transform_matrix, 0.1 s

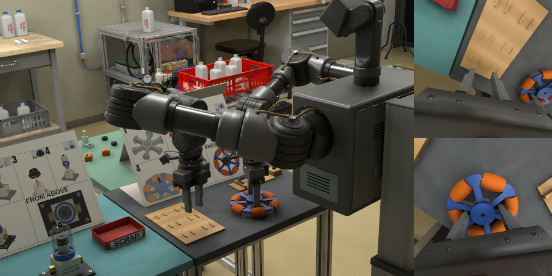R 426 32 875, 0 0 -100, 85 -53 0, 66. L 429 265 932, 0 0 -100, 19 -98 0, 37. Base. Camera -805 1187 1697, 73 -58 -34, -64 -77 -5
right matrix: 0.532 0.847 0.000 0.426 0.847 -0.532 -0.002 0.032 -0.002 0.001 -1.000 0.875; gripper: 0.066
left matrix: 0.981 0.195 -0.002 0.429 0.195 -0.981 0.001 0.265 -0.001 -0.002 -1.000 0.932; gripper: 0.037
base: 0.000 0.000 0.000

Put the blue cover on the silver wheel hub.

right matrix: 0.532 0.847 0.003 0.426 0.847 -0.532 -0.004 0.032 -0.001 0.005 -1.000 0.875; gripper: 0.070
left matrix: 0.981 0.195 -0.002 0.429 0.195 -0.981 0.001 0.266 -0.002 -0.001 -1.000 0.931
